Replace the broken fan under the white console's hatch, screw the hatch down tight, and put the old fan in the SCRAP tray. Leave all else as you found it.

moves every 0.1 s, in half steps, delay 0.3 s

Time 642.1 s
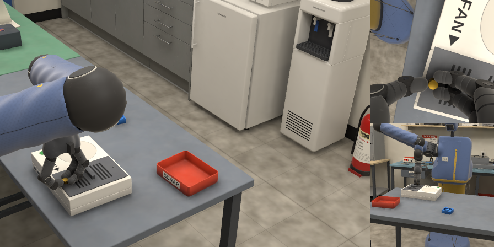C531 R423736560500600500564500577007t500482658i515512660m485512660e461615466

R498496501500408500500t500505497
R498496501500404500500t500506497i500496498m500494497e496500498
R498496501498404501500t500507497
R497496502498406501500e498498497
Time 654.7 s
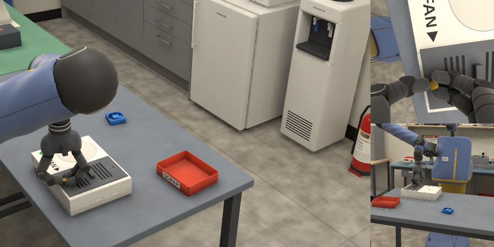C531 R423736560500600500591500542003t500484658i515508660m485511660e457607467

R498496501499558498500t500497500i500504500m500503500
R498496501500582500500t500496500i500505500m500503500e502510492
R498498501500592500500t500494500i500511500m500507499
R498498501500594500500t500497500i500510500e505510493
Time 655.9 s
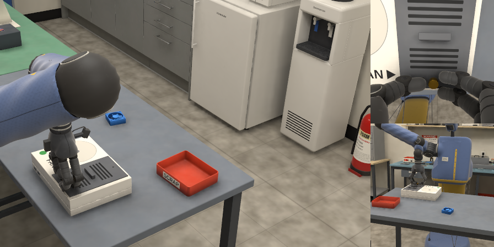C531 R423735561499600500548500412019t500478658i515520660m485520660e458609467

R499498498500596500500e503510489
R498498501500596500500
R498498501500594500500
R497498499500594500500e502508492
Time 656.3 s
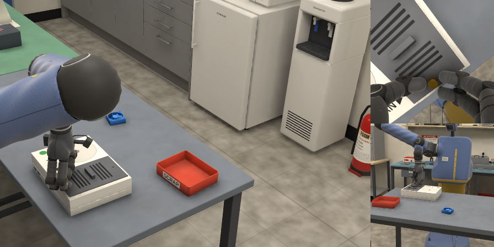C531 R423735560500600500479500402019t500478658i515520660m485520660e459610466

R496498498500596500500
R496496500499596498500
R497496499499596498500e502508496
R497498499499596498500
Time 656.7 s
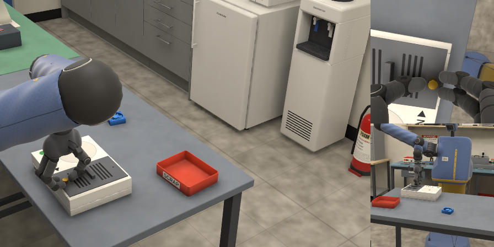C531 R424736560499600500420500440019t500478658i515520660m485520660e459611465

R497498499502594499500e502508492
R496498500502596499500
R496496500500596500500e503506494
R496498500500596500500
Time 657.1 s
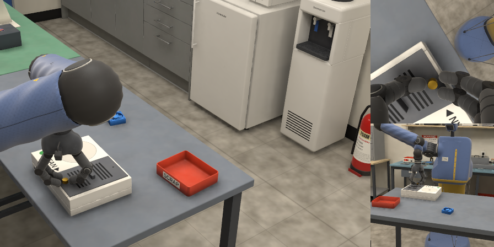C531 R423735560500600500400500507019t500478658i515520660m485520660e460612466

R496496500500594500500e501508495
R496498500500594500500
R496498500501594497500e502508496
R497498499501596497500
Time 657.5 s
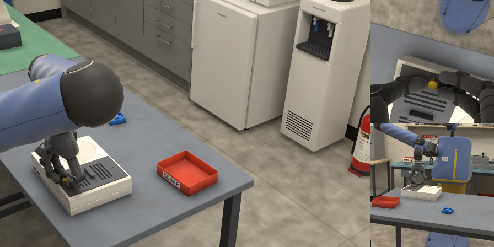C531 R423735560500600500430500571019t500478658i515520660m485520660e460613465

R496498500500596500500e503506494
R497498502500596500500
R497498502500594500500e502508496
R497500502500594500500
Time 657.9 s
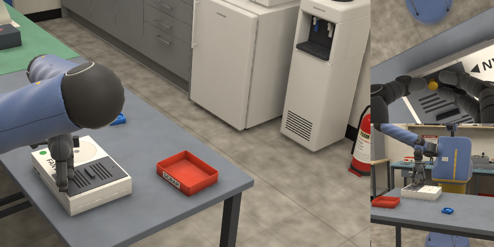C531 R423736560501600500484500599019t500478658i515520660m485520660e460614466

R497498499500564500500
R497498499500526500500
hold
hold
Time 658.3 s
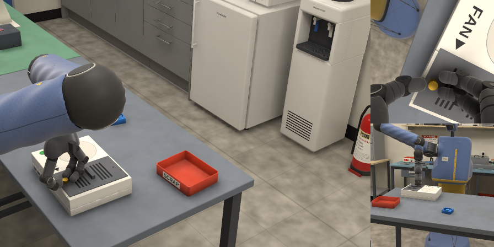C531 R423736560500600500560500580019t500478658i515520660m485520660e461615466

Rt500502500i500498500m500498500
Rt500505500i500495500m500495500
R496496500501498497500
Rt500504500i500495500m500495500
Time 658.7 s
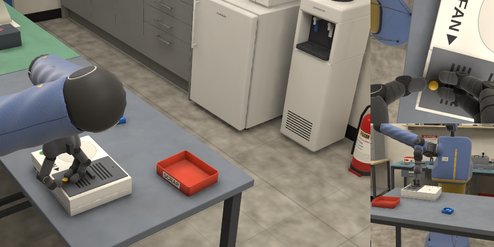C531 R423736560500600499569501573019t500479658i515520660m485520660e461615466

R498498501500498500500t500503500i500495500m500495500
R498498501t500498500i500495500m500495500
R498498501500494500500i500495500m500501500
R498498501500490500500i500495500
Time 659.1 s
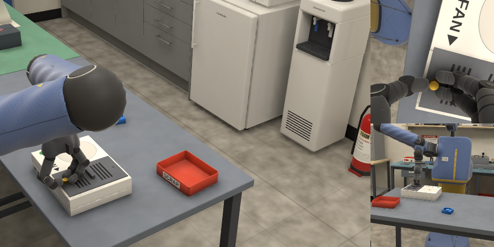C531 R423736560501600500568500573009t500483659i515515660m485515660e461615466

R496498500500480500500t500501500i500498500m500499499e500498496
R496498500500464500500t500504499i500499499m500496499
R497498499500440500500t500505498i500498498m500494498
R499498498500418500500e498502492
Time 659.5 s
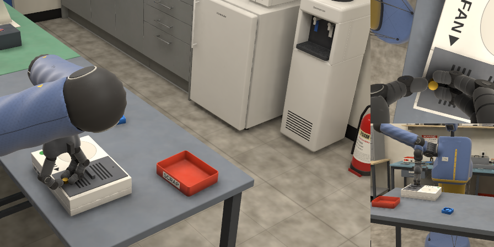C531 R423736560500600500564500577009t500481659i515510660m485515660e461615466

R499496498500406500500t500504498
R498496501500406500500t500505498i500498499e499500494
R498498501500406500500t500506497m500495498
R498498501500404500500i500497498m500494497e499500494
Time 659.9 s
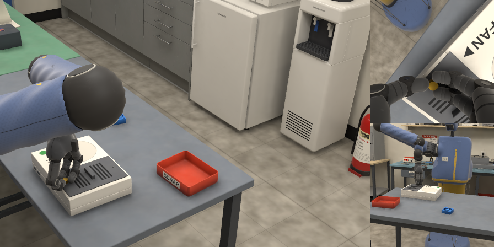C531 R423736560500600500519500598005t500483658i515509659m485513660e461614466

R498498501500406500500t500506496
R497496502500406500500t500507497i500496499m500493497e498498497
R497496502500406500500i500497499
R498496504500404500500e498498497
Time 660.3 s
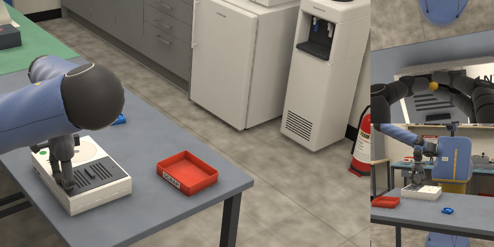C531 R423736560500600501450500587004t500484658i515508659m485512660e460613465

R497498502499404498500
R497498502499406498500
R495498503498404501500e501500497
R495498503500404500500
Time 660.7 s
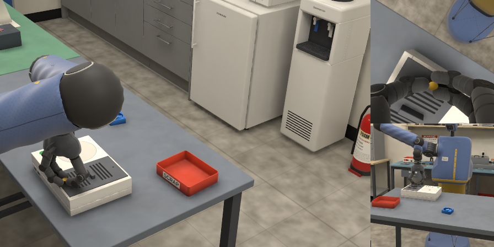C531 R424736560500600501406499534003t500484659i515507659m485512660e460613465

R495498503500404500500e497496499
R495498503500406500500
R495498503499406498500
R494498501500404500500e499498498
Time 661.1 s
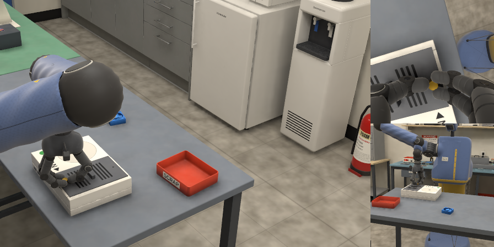C531 R424736560500600501407500465003t500484659i515507659m485511660e460612465

R494498501498404501500
R494498501500404500500
R494498501500406500500e499498498
R493498500500404500500
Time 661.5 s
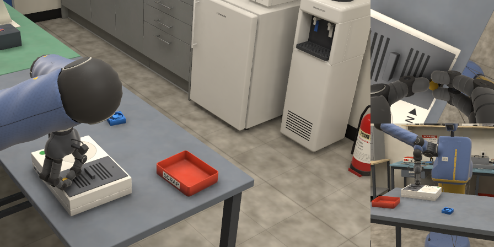C531 R424736560499600500452500412003t500484659i515507659m485511660e459611466

R493498500500404500500e497496499
R493498500500406500500
R493498500500406500500e498498501
R495498499500406500500
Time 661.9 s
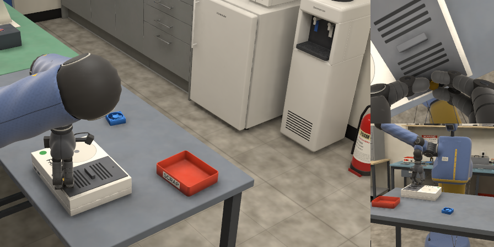C531 R423736561499600500521500402003t500484658i515507659m485511660e459609467

R495498499500404500500e498498497
R495498499500404500500
R495498499500406500500
R496498498500404500500e498498497
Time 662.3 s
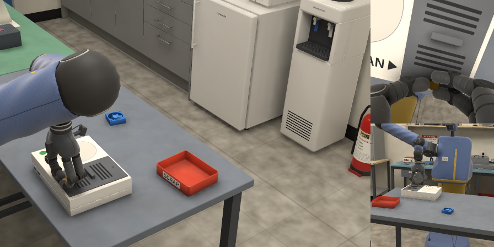C531 R423736561499600500579500439003t500484658i515508659m485511660e458608467

R497498499500404500500
R497498499500410500500
R497498499500438500500t500507496i500498500e498500497
R498498501500474500500
